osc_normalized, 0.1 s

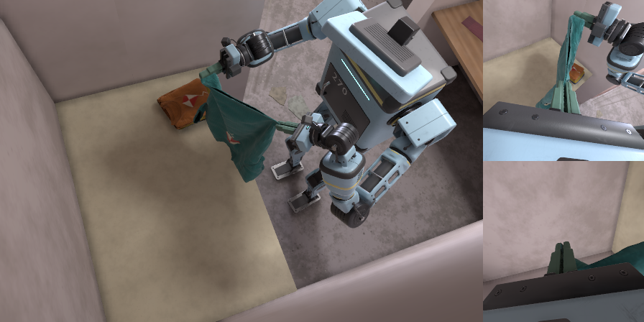R 564 -208 514, 99 8 -8, -8 1 -100, 3. L 428 50 517, 41 -71 -58, -86 -50 0, 3. Base. Camera 909 436 1670, -26 -27 -93, -88 46 11

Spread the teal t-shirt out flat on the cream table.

[0.000, 0.000, 0.000, 0.000, 0.000, 0.000, 0.92, 0.000, 0.000, 0.000, 0.000, 0.000, 0.000, 0.90, 0.000, 0.000, 0.000]
